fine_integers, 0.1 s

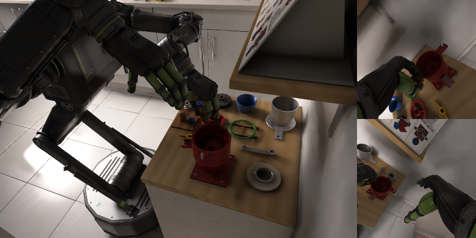R 467 -242 393, 0 0 -100, 100 0 0, 96, tips 15 -12 123, 21 106 124, 4 106 125, -13 107 122, -28 104 102. L 504 -58 179, 7 -1 -100, -96 27 -8, 21, tips 15 -26 125, 24 -61 126, 6 -62 125, -10 -42 58, -22 -42 52. Base. Camera 687 -588 686, -34 66 -68, 92 37 -10
46729,-24156,39286,-22202,-22188,12,9600,1494,-1202,12307,2112,10563,12425,394,10632,12533,-1255,10667,12163,-2815,10435,10223,50401,-5771,17938,-18628,24636,-853,2068,1511,-2581,12458,2424,-6145,12589,611,-6153,12502,-1031,-4195,5753,-2178,-4160,5201,0,0,0

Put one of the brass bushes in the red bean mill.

46721,-24132,39312,-22212,-22202,13,9600,1492,-1200,12307,2113,10562,12425,393,10631,12533,-1256,10666,12164,-2815,10434,10224,53284,-9602,18825,-18076,25017,-968,575,1635,-3506,12256,2315,-5587,12421,599,-5886,12429,-1048,-4211,5744,-2126,-4111,5216,-6,10,-1
